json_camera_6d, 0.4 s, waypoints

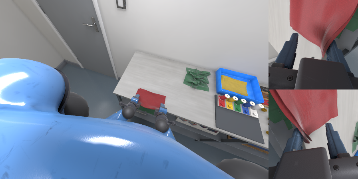R 212 145 723, 26 -26 93, 25 -91 -32, 47. L 22 79 757, 26 -26 93, -25 91 33, 57. Base. Camera 1564, 0 -47 -88
{"right": {"position": [0.212, 0.145, 0.723], "rotation": [-0.933, -0.317, 0.169, 0.251, -0.912, -0.325], "gripper": 0.047}, "left": {"position": [0.022, 0.079, 0.757], "rotation": [0.933, 0.318, -0.167, -0.252, 0.911, 0.326], "gripper": 0.057}, "base": [0.000, 0.000, 0.000]}

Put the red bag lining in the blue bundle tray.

{"right": {"position": [0.206, 0.167, 0.731], "rotation": [-0.934, -0.316, 0.168, 0.251, -0.912, -0.325], "gripper": 0.000}, "left": {"position": [0.016, 0.101, 0.766], "rotation": [0.933, 0.318, -0.167, -0.252, 0.911, 0.326], "gripper": 0.000}, "base": [0.000, 0.000, 0.000]}
